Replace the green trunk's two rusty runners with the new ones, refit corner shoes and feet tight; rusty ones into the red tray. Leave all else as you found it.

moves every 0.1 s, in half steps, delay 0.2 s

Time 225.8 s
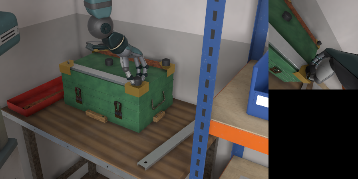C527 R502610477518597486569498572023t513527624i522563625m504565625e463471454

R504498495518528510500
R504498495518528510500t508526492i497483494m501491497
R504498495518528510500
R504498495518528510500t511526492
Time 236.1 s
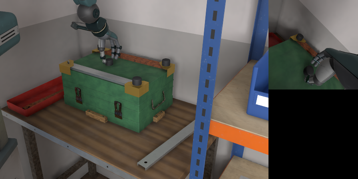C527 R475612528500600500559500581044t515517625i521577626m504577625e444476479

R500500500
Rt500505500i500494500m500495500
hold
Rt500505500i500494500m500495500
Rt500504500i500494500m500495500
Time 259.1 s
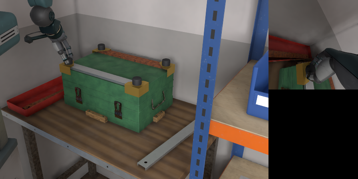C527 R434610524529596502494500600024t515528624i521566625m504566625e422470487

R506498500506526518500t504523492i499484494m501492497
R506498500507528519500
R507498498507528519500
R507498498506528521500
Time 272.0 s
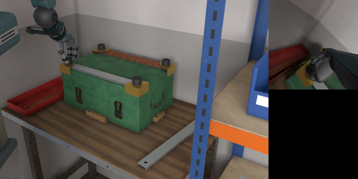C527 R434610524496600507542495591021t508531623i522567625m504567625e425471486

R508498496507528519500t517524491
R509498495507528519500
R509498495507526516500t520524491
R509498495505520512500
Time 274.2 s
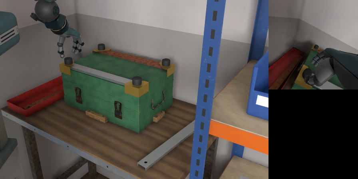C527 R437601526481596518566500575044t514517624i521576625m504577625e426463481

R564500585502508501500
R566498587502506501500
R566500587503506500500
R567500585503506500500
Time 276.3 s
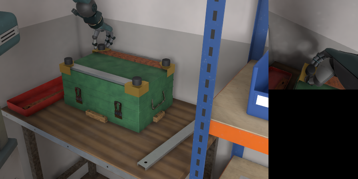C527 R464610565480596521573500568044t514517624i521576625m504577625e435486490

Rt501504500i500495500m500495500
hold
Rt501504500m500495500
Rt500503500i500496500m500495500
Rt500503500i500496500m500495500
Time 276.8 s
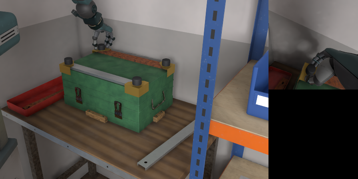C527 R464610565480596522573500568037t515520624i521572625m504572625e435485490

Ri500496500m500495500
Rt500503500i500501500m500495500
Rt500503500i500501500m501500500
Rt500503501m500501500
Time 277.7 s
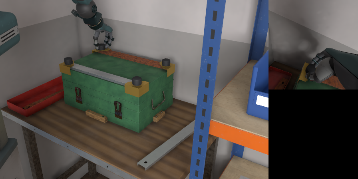C527 R464610565480596522573500568026t515528624i521569625m504568625e435485490

R502500501498498499500t503533486i499478493m501488495
R500498503496490492500t503532487i499480493
R499498502494480485500m501489496
R497498503491474479500
R496496505490470478500
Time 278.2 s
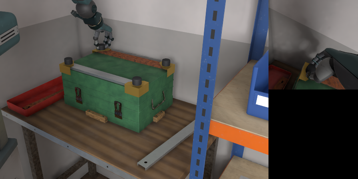C527 R464610565484597518568498573023t517529624i522567625m504566625e435486490

R496498505490470478500
R496498505491470479500
R493498505491472479500t496531487i499480493
R493498505492470478500
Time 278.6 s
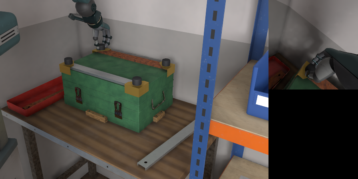C527 R464610565496600509551495586021t522530624i521568625m504564625e434485490

R495498503492470478500
R495498503492470478500t492530487
R493498505491470477500
R492500504491468477500t490529488i500479493
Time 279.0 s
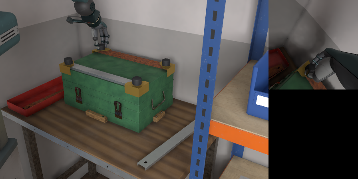C527 R464610565510600503532494594020t523531623i520568625m504564625e433485491

R492500504491468477500
R493500502492470478500t490528488m501490495
R496500502493472481500
R499500502494476482500i500481494m501487494
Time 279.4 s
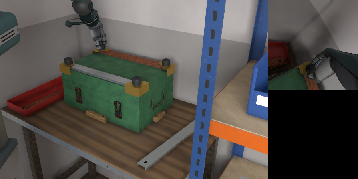C527 R463610565524597500511497599022t516530624i520567624m504567626e432485491

R500500500496484489500
Rt500531487i500484495
R503498500
hold
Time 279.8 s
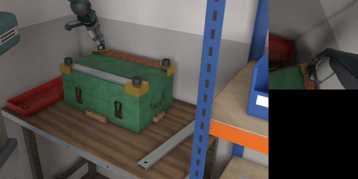C527 R463610565532595501499500600022t512529624i521565624m504567626e431485492

Rt501524492i499489497m500490496
Rt500508498i499496499m500497499
Rt500499500i500501500m500501500
Rt500497500i500503500m500503500
Rt500496499i500505500m500505499
R504500498500500500500t501493500i500510501m500507499
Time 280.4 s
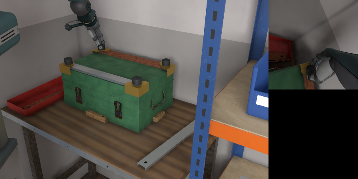C527 R463610566532595501499500600027t512526624i522566624m504569626e431485492

Rt502494500m500504500
Rt503497500i499503501
R501500498499502502500t502499500
R515498494499512507500
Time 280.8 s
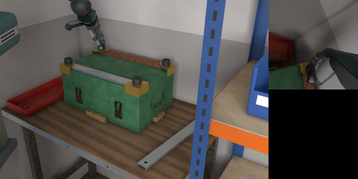C527 R463610566533595501499500600040t514520624i522575625m504574626e431485492

R532498490501522514500
R540498487503530518500
R535498483503530518500t500505500i500496500m500494499
R512498479503526518500
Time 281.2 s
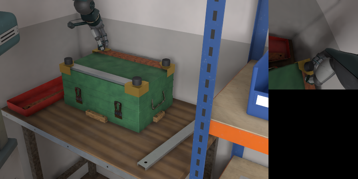C527 R468610564524597497513499599040t515519624i521574625m504574626e434485490

R484498481503520515500i500496500
R468500504504514514500i500499500m500499500
R458500528503510513500t501511498i500492498m500497499
R444500529503506513500t502522494i501484496m500493498
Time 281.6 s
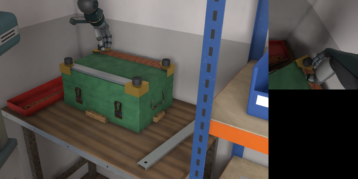C527 R467609561512599497528499596031t515524624i520572626m504568625e434484490

R435500518504506511500t503527491i500478494m500491497
R450500518504508511500t504518494i500483496m501493498
R474500528504510511500t504508498i500496499m501492498
R512500529502510507500t500493503i501504502m501492498
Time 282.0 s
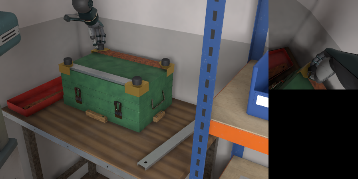C527 R457609566503600499534500594003t516544619i520556622m504569625e430484492

R543500518500510503500t498481505i501511503m500505501
R545500493500508500500
R498500499500500500500t496487503
Rt491489503
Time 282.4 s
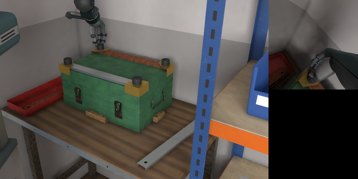C527 R462609570500600500540500592018t522533622i521566625m504567624e432487492

Rt492492501
Rt498499500
Rt500502499
hold
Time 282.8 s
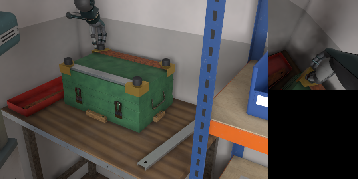C527 R460609570500600500539500592030t514523625i521568625m504569625e431487492

R509500489500502500500t501502500
R526500475500504500500t501502500
R541500477500506500500
R549500492500508500500t496502500
R545500490500508500500t495504499
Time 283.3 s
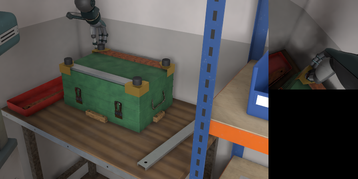C527 R463609567500600500541500591029t519524625i521568625m504569625e433486491

R532500475501506498500t495508499
R507498464t498506499
R481498466500500500500t500501500
R465500494500494500500t502499500
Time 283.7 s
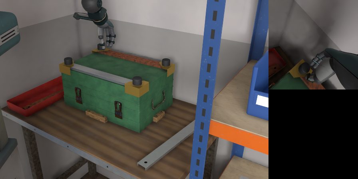C527 R470609563500600500546500589027t514526624i521568625m504569625e436485489

R458502525500490500500
R447502532499488502500t501499500
R432500519499488502500
R445500516500490500500
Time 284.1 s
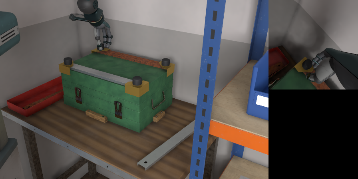C527 R464609564501600501542499591029t515526624i521571626m504569625e433484490

R470502527m500494499
R508500531m500494499
R538500524500504500500m500498500
R545498499500508500500
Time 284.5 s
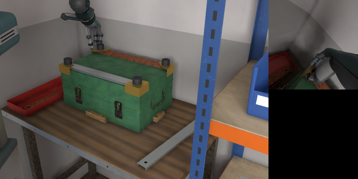C527 R456609568500600500537500593028t515526624i521568625m504569625e430486492

R536498476500508500500
R538498474500508500500
R545500490500508500500t493502499
R542500491500506500500
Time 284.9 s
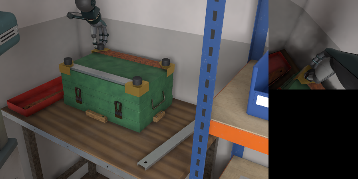C527 R463609567500600500541500591030t520523625i521568625m504568625e433486491

R528500473500506500500t495506499
R505498463t499504500
R484498466500500500500t501501500
R465498494500494500500t502500500
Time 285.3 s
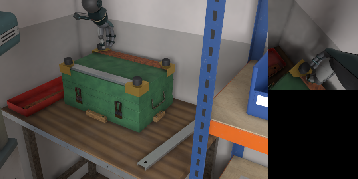C527 R470609563500600500546500589028t513525624i521568625m504568625e436485489

R457502526500490500500t502499500
R446502533500488500500
R432500519500488500500
R446498515500490500500
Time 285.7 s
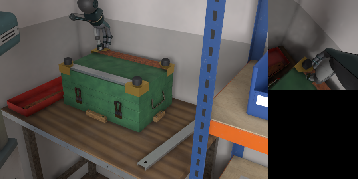C527 R464609564500600500542500591029t515526624i521572626m504568625e433484490

R470502527
R505502531m500494498
R536500522500504500500
R545498499500508500500m500500501
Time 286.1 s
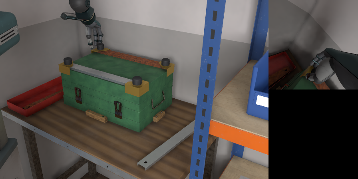C527 R456609568500600500537500593028t515525624i521568625m504569625e430486492

R536498476500508500500m500501500
R539498475500508500500m500501500
R546500492500508500500t493503500
R542500491500506500500t493505499
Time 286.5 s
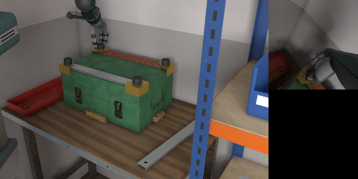C527 R463609567500600500541500591031t520522625i521568625m504568625e433486491

R528498473500506500500t495507499
R505498463t500504499
R484498466500500500500t502500500
R465500494500494500500
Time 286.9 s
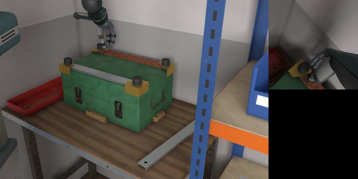C527 R470609563500600500546500589027t512526624i521568625m504569625e436485489

R457502526500490500500
R447500532500488500500
R433500517500488500500
R445500516500490500500
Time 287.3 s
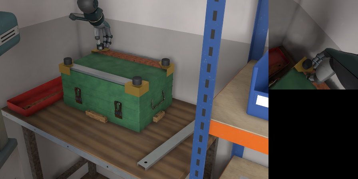C527 R464609564500600500542500591029t514526624i521572626m504569625e433484490

R470502527i500498500m501493499
R505500531m501493498
R538500524500504500500m500498499
R547500500500508500500m500500501
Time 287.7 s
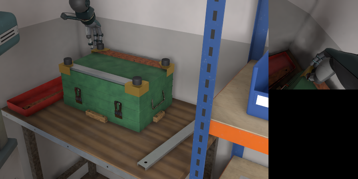C527 R456609568500600500537500593028t515526624i521568625m504569625e430485492

R538498474500508500500i500501500m500501501
R538498474500508500500
R545500490500508500500t494503500
R542500491500508500500t494504500
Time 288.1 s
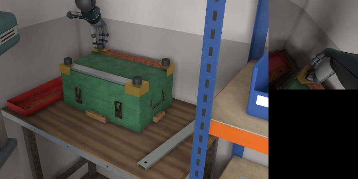C527 R463609567500600500541500591030t519523625i521568625m504568626e433486491

R529498475501506498500t496506499
R514498470t499503499
R504498483500502500500t501500500
Rt502499500
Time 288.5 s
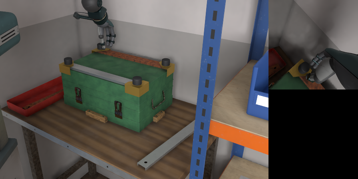C527 R470609563500600500546500589028t513526624i521569625m504568626e437485489

hold
hold
hold
R484500491500498500500
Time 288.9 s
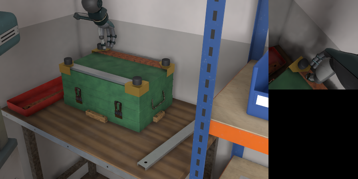C527 R471609562500600500546500589028t515526624i521569625m504568626e437485489

R468500486500496500500
R458500504500492500500
R454500529500490500500
R440502531500488500500i501496500
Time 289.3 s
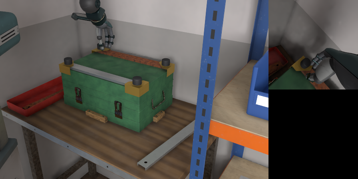C527 R467609561500600500544500590029t515525624i521570626m504568626e435483489

R433502517500488500500i501493499
R450500518500490500500i500495499
R480502527i500499500m501493498
R517500530499502502500i500501500
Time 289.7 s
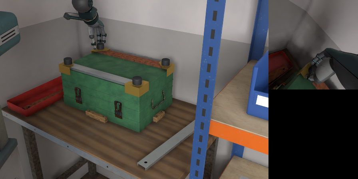C527 R456609566501600500537499593030t515525624i521568625m504574627e429484492

R543500518499506502500
R543498492500508500500m499500500
R534500471501508498500
R539500478501508498500m500501500
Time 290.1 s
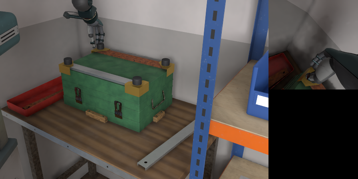C527 R460609570500600499539501592028t517525624i521568625m505568625e432486492

R546500492500508500500t494502500
R540498487500506500500t494504499
R523498470500506500500t496507499
R497500463500502500500t500503499
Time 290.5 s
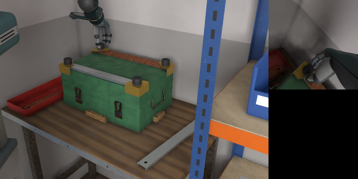C527 R468609566500600500544500590032t515521625i521568625m504568625e435486490

R478498474500498500500t502501500
R463500503500492500500t502499500
R456500531500490500500
R441502529500488500500
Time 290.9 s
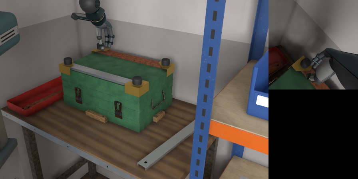C527 R467608561500600500544500590028t514526624i521569625m504569625e435483489

R432502516500488500500i501494499
R449502517500490500500
R480502527i500499500m500493499
R517500530499502502500
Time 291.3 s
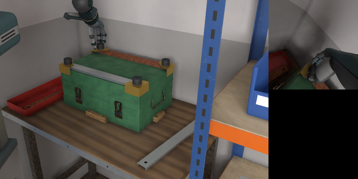C527 R456609566501600500537499593031t515525624i521568625m504574626e429484492

R543500518499506502500m500499500
R543498492500508500500
R533498473501508498500
R539500478501508498500
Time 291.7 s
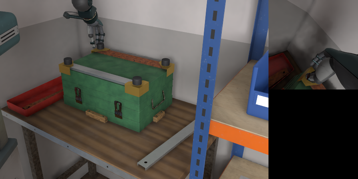C527 R460609570500600499539501592028t516525624i521568625m504568625e432486492

R546500492500508500500t495502500
R540500487500506500500t495504500
R522500471500506500500t497506499
R497500463500502500500t500502500
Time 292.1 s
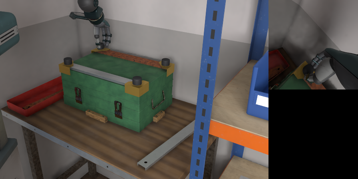C527 R468609566500600500544500590030t515523625i521568625m504568625e435486490

R476498472500498500500t501500500
R463500503500494500500
R457500529500490500500
R441502529500488500500
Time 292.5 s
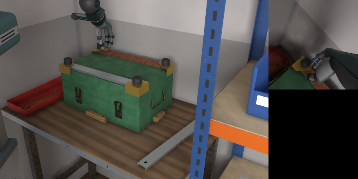C527 R466609561500600500544500590028t514526624i521569625m504568625e435483489

R436502514500488500500i500494499
R452502517499490502500i500495499
R482502527i500499500m500493499
R517500530500502500500i500501500m500497499
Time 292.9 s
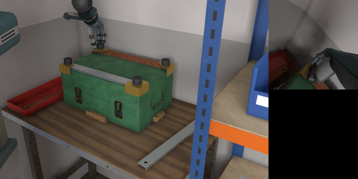C527 R456609566501600500537499593030t515526624i521568625m504572626e429484492

R541500516500506500500m500499500
R543498492500508500500m500501500
R535500474500508500500t500494500i500506500m500507500
R538500480501508498500t498493499i500508500m500508500
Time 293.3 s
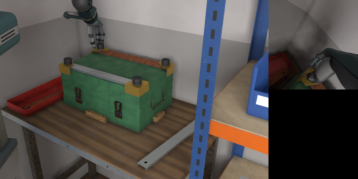C527 R460609570500600500539500592028t516524625i521568625m504567625e432486492

R543500492500506500500t498494499i500506500
R537500484500506500500m500503500
R520500470500506500500t500499500
R494498479500500500500t500501500
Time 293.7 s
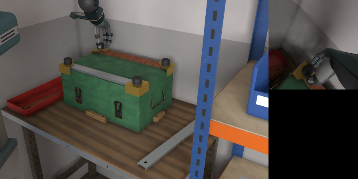C527 R468609567500600500544500590044t515516624i521575625m504575625e435486490

R473496504500494500500t500502500
R466498516500492500500
R469500515500494500500
R481500507
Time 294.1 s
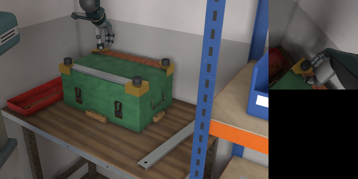C527 R466608564500600500543500590044t515517624i521575625m504576625e434484490

hold
hold
hold
R497500500
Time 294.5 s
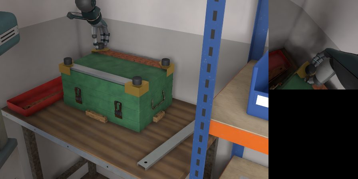C527 R463608566500600500541500591043t515518624i521575625m504576625e433484491

R494500500t500505500i500496500m500495500
hold
Ri500496500m500495500
Rt500503500i500496500m500495500
Rt500503500i500496500m500495500
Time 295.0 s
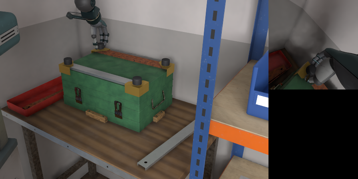C527 R462608566500600500541500591035t515521624i521572625m504571625e432484491

Rt500503500i500496500m500495500
Rt500503500i500496500m500501500
R498500499t500504500i500496500
Ri500501500
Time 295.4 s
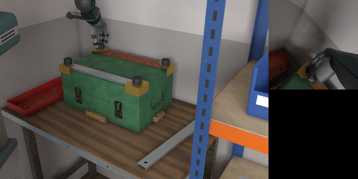C527 R462608566500600500541500591028t515524624i521568625m504567626e432484491

Rt500504500i500501500
Rt500501499i500496499m500498499
Rt500504499i500493499m500497499
Rt500503499
